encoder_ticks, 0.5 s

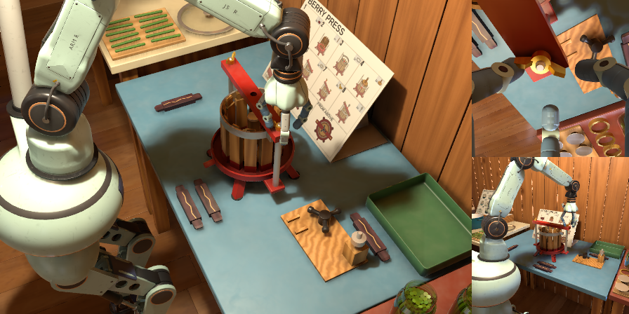R joints 30 15 97 5 60 26, 408 -238 277, 0 0 -100, 53 -85 0, 51, tips 0 -34 148, 28 17 146, -29 17 147. Torso joints 253. Base. Camera -53 -998 1136, 28 62 -73, 91 -42 -1
2392,2220,3150,2105,2734,2339,51,0,-34,148,28,17,146,-29,17,147,253,0,0,2048

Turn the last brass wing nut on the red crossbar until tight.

2389,2216,3157,2104,2728,2563,51,0,-33,146,28,17,146,-29,17,147,253,0,0,2048
